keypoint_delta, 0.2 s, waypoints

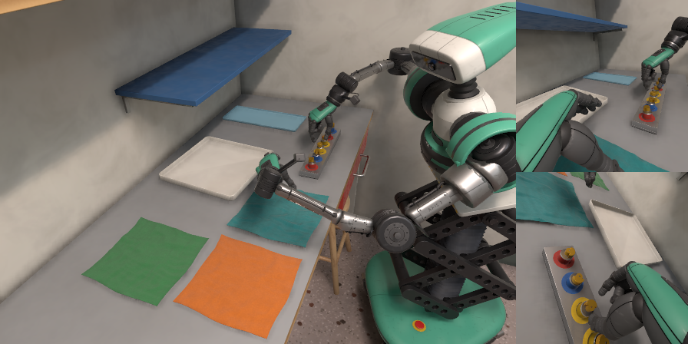R 202 677 1213, 2 100 -1, -96 1 -28, 19, tips 15 23 124, 16 71 126, 7 43 74, -10 40 66, -21 40 58. L 53 645 944, 43 74 51, 41 35 -84, 96, tips 15 12 123, 21 -106 124, 4 -106 125, -12 -107 122, -28 -104 102. Base. Camera 760, -3 56 83, 100 5 0

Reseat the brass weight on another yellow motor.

R502493508499500495507501503t500499500i500500500m500500500r500500500l500500502 L500500500 B500500500
